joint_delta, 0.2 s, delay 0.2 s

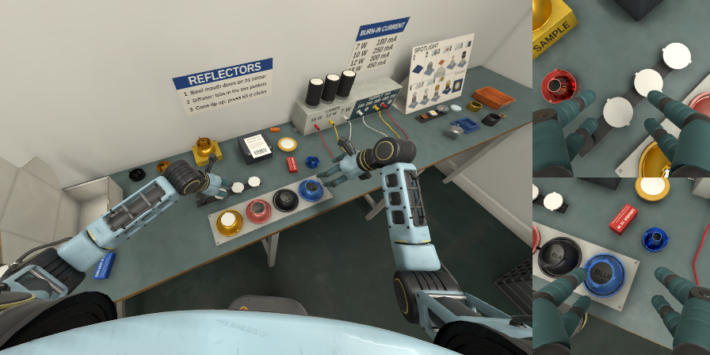R joints 17 15 -4 98 38 -90 52, 541 -188 921, 34 40 -85, 76 -65 0, 74, tips 19 -45 131, 19 45 131, -19 45 131, -19 -45 131. L joints 15 44 -37 112 31 -69 117, 491 196 868, 46 -13 -88, -28 -96 0, 56, tips 19 36 131, 19 -36 131, -19 -36 131, -19 36 131. Torso joints 766. Base. Camera 126 5 1456, 58 4 -82, 7 -100 0

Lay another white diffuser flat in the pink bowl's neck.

R500500500499501500500501t500501500m500500500r500500500 L515491497472516500479501t500500500i500500500m500500500r500500500 B500500500
